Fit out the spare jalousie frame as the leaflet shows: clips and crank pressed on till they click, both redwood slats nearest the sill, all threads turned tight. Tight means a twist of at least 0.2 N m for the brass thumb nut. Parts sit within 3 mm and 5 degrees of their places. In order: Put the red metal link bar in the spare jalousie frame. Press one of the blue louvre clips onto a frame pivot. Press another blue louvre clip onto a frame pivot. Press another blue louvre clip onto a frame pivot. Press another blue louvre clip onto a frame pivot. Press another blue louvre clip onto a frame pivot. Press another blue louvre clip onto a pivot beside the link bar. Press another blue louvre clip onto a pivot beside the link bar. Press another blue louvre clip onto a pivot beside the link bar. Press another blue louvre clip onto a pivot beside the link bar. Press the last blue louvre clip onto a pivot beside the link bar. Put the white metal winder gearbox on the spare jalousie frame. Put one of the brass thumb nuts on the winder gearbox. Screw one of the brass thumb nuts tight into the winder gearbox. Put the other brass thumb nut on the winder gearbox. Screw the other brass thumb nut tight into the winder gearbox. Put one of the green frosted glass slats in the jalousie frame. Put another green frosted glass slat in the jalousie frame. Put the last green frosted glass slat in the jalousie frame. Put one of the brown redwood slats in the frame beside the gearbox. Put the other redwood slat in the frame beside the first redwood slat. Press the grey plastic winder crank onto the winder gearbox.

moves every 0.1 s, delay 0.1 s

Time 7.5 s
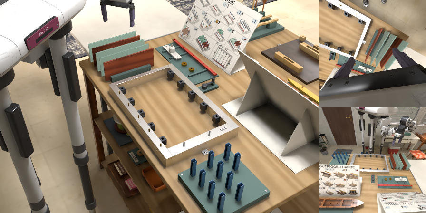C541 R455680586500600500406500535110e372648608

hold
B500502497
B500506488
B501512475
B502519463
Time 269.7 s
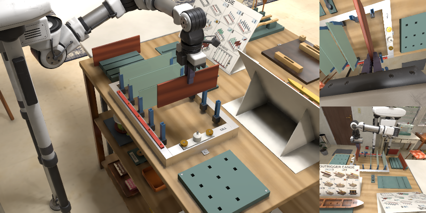C541 R524693501499600500551500414005e471646572

R504522496
R501514501
R500507501
R500502501
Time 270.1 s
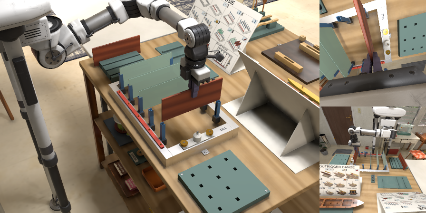C541 R527702497500600499551500414005e474650569

hold
hold
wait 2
R500501500500499500500
R499504499
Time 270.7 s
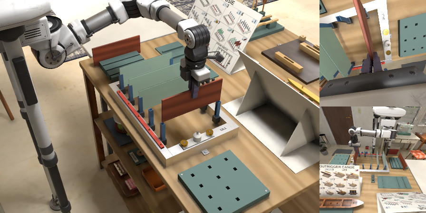C541 R527703497500600499551499414005e474651569

R499506499
R500508500
R500511500
R500515500
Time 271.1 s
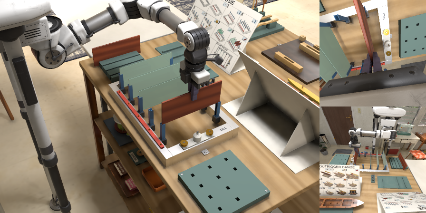C541 R527705497500600499551499414005e474651569

R500520500
R500523500
R500523500
R500521500
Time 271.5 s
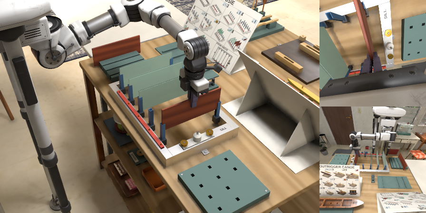C541 R527714497500600499551499414005e475655570

R500516500
R500513500
R500510500
R500507500
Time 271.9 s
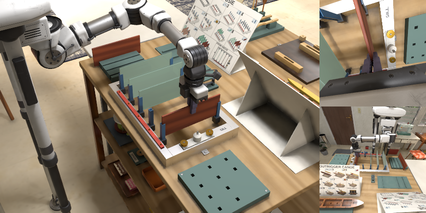C541 R527721497500600499551499414005e476658571

hold
hold
R500500500
hold
hold
hold
R500500500500500500511
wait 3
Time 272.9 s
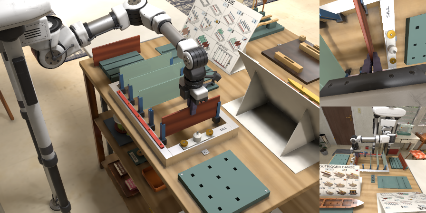C541 R527722497500600499551499414005e476659571

hold
hold
R500494500
R500481500
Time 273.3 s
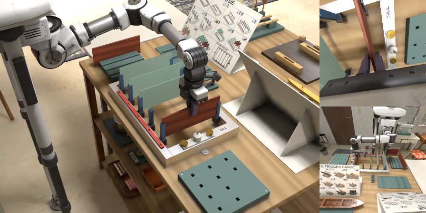C541 R527722497500600499551499414016e476659571

R500465501
R499450503
R493449511
R481465529
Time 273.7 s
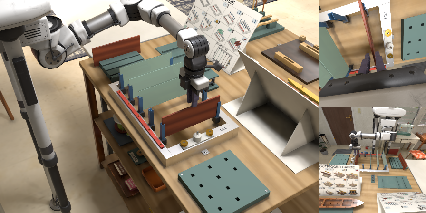C541 R527708498500600499552499414016e474653570

R472485547500500500503
R468499555
R466506556e461504551
R465509556e457508549
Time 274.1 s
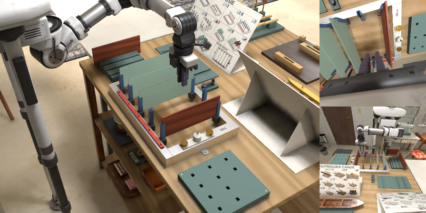C541 R516699514501600499551499414016e462647586

R465509557e453509546
R465509557
R466509556
R466509556
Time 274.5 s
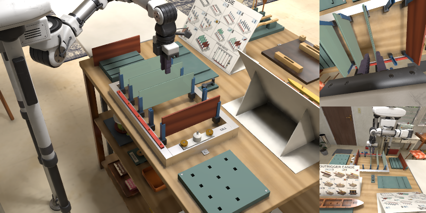C541 R501703537501600499551499414019e442650605

R465509557500500501503
R465509557e439517525
R465509556500500501504e438518520
R466508556e439518514
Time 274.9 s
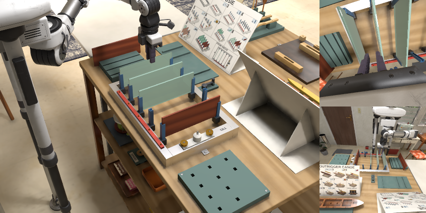C541 R486706561501600499551499414019e417656618

R466508556501500500503
R466508556
R466508556
R466508556500500501500
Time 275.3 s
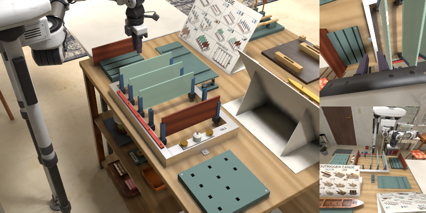C541 R471710584501600499551499414025e390663621

R466509556
R466509556
R466509555501500500503e458496485
R467511554
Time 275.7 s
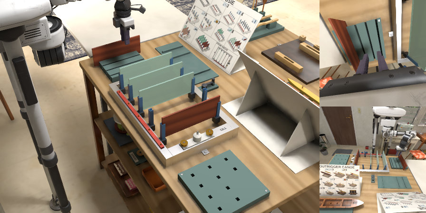C541 R456713607500600499551499414025e368669618

R472516545
R485528525
R495535509
R500532501
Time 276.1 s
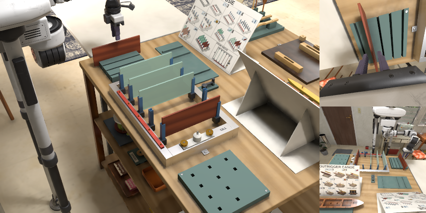C541 R445721625501600499551499414028e356672613

R500523500
R500514500
R501507500
hold
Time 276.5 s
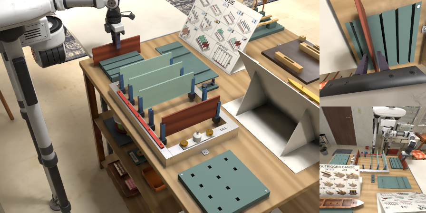C541 R444731626500600500551499414028e355676613

R500500499
hold
hold
hold
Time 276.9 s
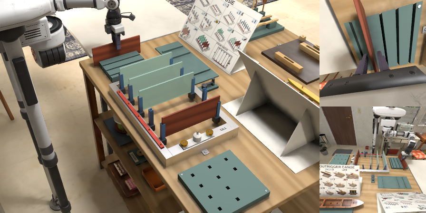C541 R444732625500600500551500414028e356677613

R500501500
R499502499500500501472
hold
hold
hold
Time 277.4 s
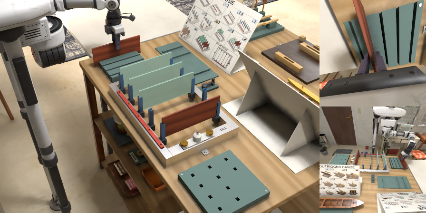C541 R444733625500600500551500414012e356677613

hold
hold
R500498500
R500488500
R500475500
